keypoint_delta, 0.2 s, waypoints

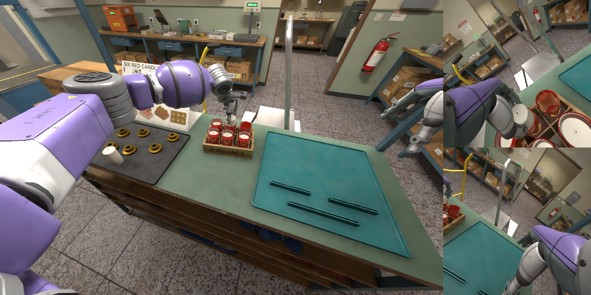R 380 201 247, 0 100 0, 33 0 94, 96, tips 15 -12 123, 21 106 124, 4 106 125, -13 107 122. L 40 374 547, 1 100 -1, -32 0 -95, 39, tips 15 -18 124, 24 -72 126, 6 -71 125, -10 -42 56. Base. Camera 508, 0 72 70, 100 0 0

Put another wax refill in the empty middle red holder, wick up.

R500500500t500500500 L500511500505500514495500486t501487498i499507499m500506498r500500500 B500500500
